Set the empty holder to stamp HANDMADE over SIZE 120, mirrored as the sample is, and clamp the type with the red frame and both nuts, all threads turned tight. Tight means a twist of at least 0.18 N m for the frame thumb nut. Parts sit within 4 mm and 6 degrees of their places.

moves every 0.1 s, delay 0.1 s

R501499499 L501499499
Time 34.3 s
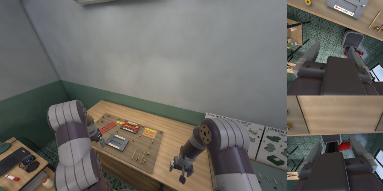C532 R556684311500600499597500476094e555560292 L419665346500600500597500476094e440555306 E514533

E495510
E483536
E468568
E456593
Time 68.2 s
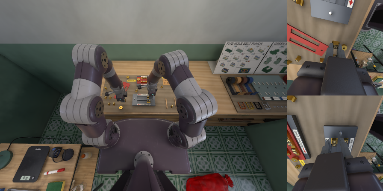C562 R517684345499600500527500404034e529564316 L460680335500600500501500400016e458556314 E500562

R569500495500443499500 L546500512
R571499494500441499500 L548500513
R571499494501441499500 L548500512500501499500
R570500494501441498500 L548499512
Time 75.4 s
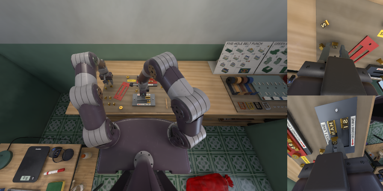C562 R500684346500600498499498400015e518566315 L423684380500600500600500502035e435578332 E500562

R504512500 L503511500
R503506501 L502511499
R502502501 L501509498
R502501500502500501500 L501507498
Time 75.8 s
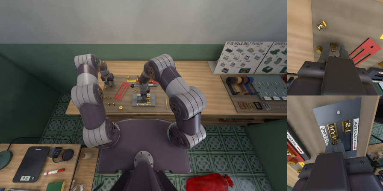C562 R501689346500600495499495400015e518571318 L424690380500600500600500502035e435582333 E500562

R502502499504500501500 L501504499
R502503498504500500500 L501502500
R503503498
R503501498501500500500
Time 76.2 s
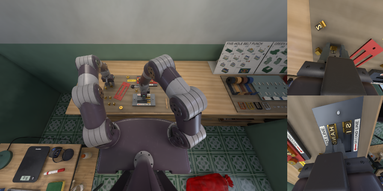C562 R501690346500600499499499400015e518571317 L424692381500600500600500502035e436584334 E500562

hold
hold
R503501499500500499513 L501499499500500500475
hold
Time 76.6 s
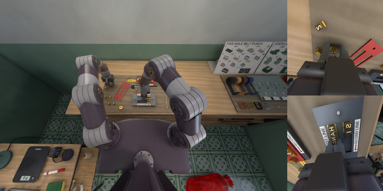C562 R501690346499600500500500400015e518571317 L424692381500600500600500502035e436584334 E500562

hold
R501499499
R500497499 L501497499
R500489499 L501485499
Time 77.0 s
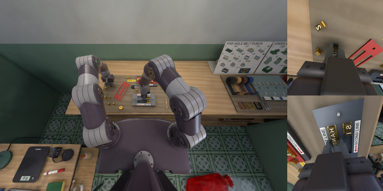C562 R501690346500600500500500400028e517571317 L424692380500600500600500502016e435584334 E500562

R502481499500500500506 L501473499
R507481499 L503470498500499500500
R513487501 L507475495500497500500
R525494503 L518484489500491500500
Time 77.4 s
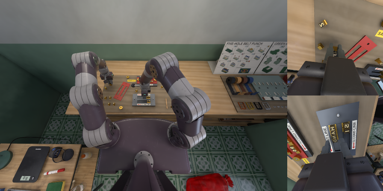C562 R504684346500600500500500400034e520566315 L425681380500600500600500504016e437576331 E500562

R537498506 L530492483500483500500
R551499507 L547496475500474500500
R560499508 L559497467500468500500
R565500509 L567498462499464500500
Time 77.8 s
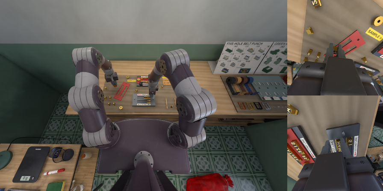C562 R520683349500600500500500400034e529565317 L440679372499600501595500532016e443570328 E500562

R567499510 L570499459499461499500
R566499510 L571499459500460498500
R566499510 L571499459500460498500
R565500509 L570499459499460499500
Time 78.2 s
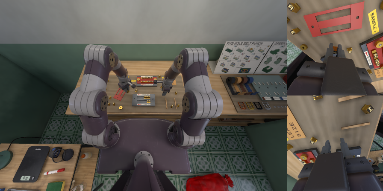C562 R547683353499600500500500400034e545564320 L468679355499600501563500577016e460562321 E500562

R563500508 L568499461499461499500
R555499508 L560499466500466498500
R545499507 L550500471500472498500
R530499504 L534500479499481498500
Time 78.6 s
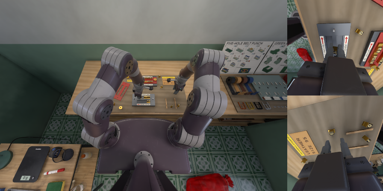C562 R573683357499600500500500400034e563567321 L497679339499600501511499599016e480560312 E500562

R518499503 L521501487499488499500
R507501501 L509502494500494499500
R502502500 L502502498
L499501499
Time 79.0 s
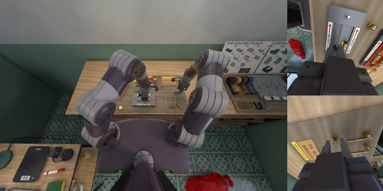C562 R578684358499600500500500400034e566568322 L502680336500600500500500600016e484561310 E500562

L499500499500500500500
R499499499
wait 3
R498499499
R497498499 L497500500
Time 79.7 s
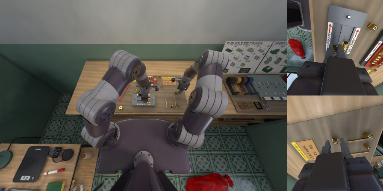C562 R578684358500600500500500400034e566569322 L503680336500600500500500600016e484561310 E500562

hold
hold
R499499499
hold
R499501499 L500503498499500500500
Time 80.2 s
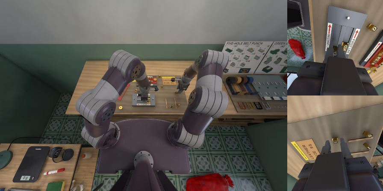C562 R577684358500600500500500400034e566568322 L502680336500600500500500600016e484561310 E500562

R499506500500499500500 L499512498497500500500
R499510500 L499517499496500500500
R499512500 L500516500497500499500
R499512500501499499500 L501510499
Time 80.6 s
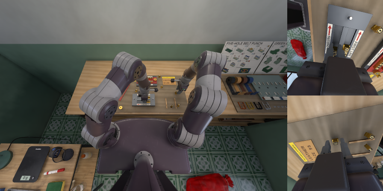C562 R577688358500600500501500400034e566571323 L502687336500600495500505600016e486567314 E500562

R499511499 L501505500
R499508499 L500502501
R499506499 L500501501502500500500
R499504499 L501501499504500500500
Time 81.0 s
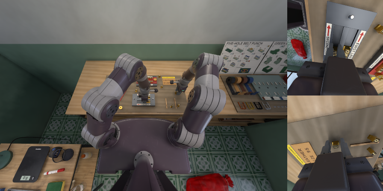C562 R577692359500600500501500400034e566574325 L503688336500600495500505600016e486568315 E500562

R499502499 L501502499504500500500
L501502499502500500500
hold
hold
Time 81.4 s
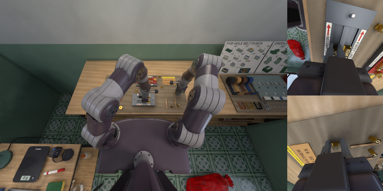C562 R577693359500600500501500400034e567575325 L503689336500600500500500600016e487568314 E500562

R499499500500500500475 L499501499500500500513
hold
hold
hold
L499499498
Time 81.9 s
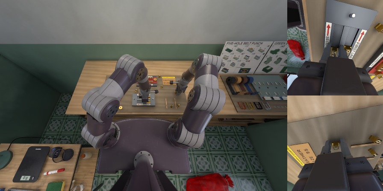C562 R577693359500600500501500400032e566575325 L503690336500600499500501600029e487568314 E500562

hold
R500498499
R500488499 L499492500
R499475499 L499482500500500500506
